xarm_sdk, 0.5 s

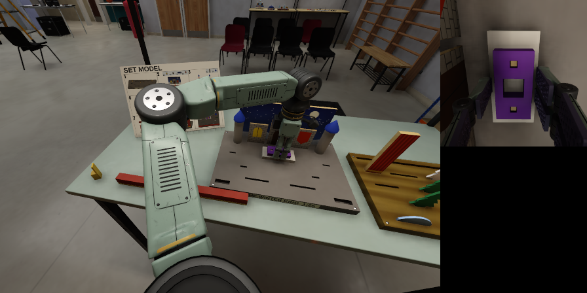R 614 -333 34, 0 0 -100, -91 42 0, 49. Base. Camera 236 -19 468, 71 -17 -69, -23 -97 0
arm.set_servo_cartesian([614.3, -333.0, 34.3, -179.8, 0.2, -114.6])
arm.set_gripper_position(345)
base.move(0.0, 0.0, 0.0)

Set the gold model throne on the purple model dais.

arm.set_servo_cartesian([617.0, -309.4, 79.9, -179.9, 0.2, -113.1])
arm.set_gripper_position(260)
base.move(0.0, -0.1, 0.0)
